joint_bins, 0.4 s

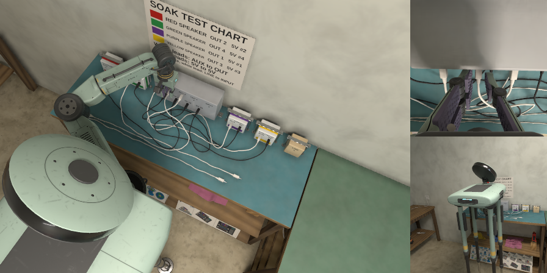R joints -68 103 78 102 -103 -97 -39, 704 126 115, 4 0 -100, 3 -100 0, 20. Torso joints 592. Base. Camera 87 -270 1225, 41 13 -90, 44 -90 7

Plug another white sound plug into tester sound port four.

126 134 125 128 121 127 129 42 127 128 128 128
